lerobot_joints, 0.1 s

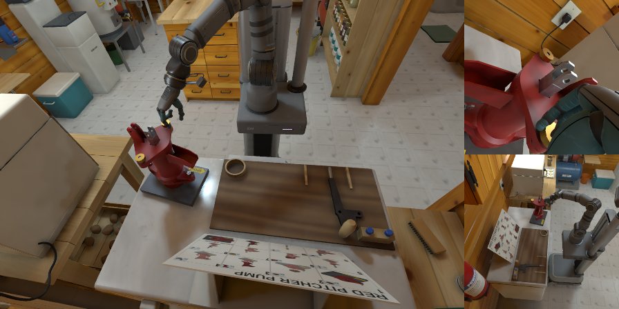R joints 6 -11 -37 119 -8 33 2, 353 -271 252, 0 1 -100, 76 -66 -1, 22, tips 12 14 104, 12 61 105, 5 36 62. Torso joints 581. Base. Camera 854 21 722, -62 -14 -78, -12 99 -9
{"j1.pos": 5.6, "j2.pos": -11.3, "j3.pos": -36.8, "j4.pos": 119.2, "j5.pos": -8.5, "j6.pos": 33.5, "j7.pos": 2.4, "grip.pos": 27, "thumb_x.pos": 12.3, "thumb_y.pos": 14.3, "thumb_z.pos": 104.4, "index_x.pos": 11.7, "index_y.pos": 61.1, "index_z.pos": 105.1, "middle_x.pos": 5.2, "middle_y.pos": 36.5, "middle_z.pos": 62.0, "t1.pos": 580.9, "forward.pos": 0.0, "left.pos": 0.0, "turn_left.pos": 0.0}

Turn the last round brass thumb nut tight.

{"j1.pos": 4.5, "j2.pos": -6.8, "j3.pos": -42.4, "j4.pos": 115.3, "j5.pos": -1.4, "j6.pos": 33.2, "j7.pos": -5.3, "grip.pos": 32, "thumb_x.pos": 12.3, "thumb_y.pos": 14.4, "thumb_z.pos": 104.4, "index_x.pos": 4.2, "index_y.pos": 67.7, "index_z.pos": 104.4, "middle_x.pos": 5.1, "middle_y.pos": 36.7, "middle_z.pos": 62.0, "t1.pos": 580.8, "forward.pos": 0.0, "left.pos": 0.2, "turn_left.pos": 0.0}
